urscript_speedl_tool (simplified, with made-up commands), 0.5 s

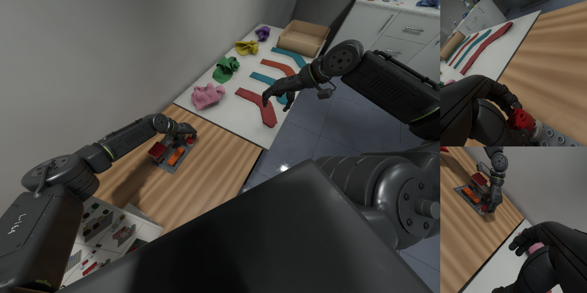R 191 367 376, 0 100 0, -92 0 39, 54, tips 13 6 105, 20 73 105, 6 73 105, -8 34 55, -18 33 50. L -151 602 391, 0 100 0, -85 0 -53, 25, tips 13 -21 104, 21 -58 105, 5 -58 105, -9 -36 47, -18 -35 43. Base. Camera 659, 0 86 50, 100 0 0

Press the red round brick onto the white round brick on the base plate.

right: speedl(in_tool([0.000, 0.000, 0.000, 0.00, 0.00, 0.00]), a=5)
right: rq_move(84)
right: set_thumb([0.000, 0.000, 0.000])
right: set_index([0.000, 0.000, 0.000])
right: set_middle([0.000, 0.000, 0.000])
right: set_ring([0.000, 0.000, 0.000])
right: set_little([0.000, 0.000, 0.000])
left: speedl(in_tool([-0.003, 0.004, 0.013, 0.00, 0.03, 0.04]), a=5)
left: rq_move(224)
left: set_thumb([0.000, 0.000, 0.000])
left: set_index([0.000, 0.000, 0.000])
left: set_middle([0.000, 0.000, 0.000])
left: set_ring([0.000, 0.000, 0.000])
left: set_little([0.000, 0.000, 0.000])
set_base([0.000, 0.000, 0.000])
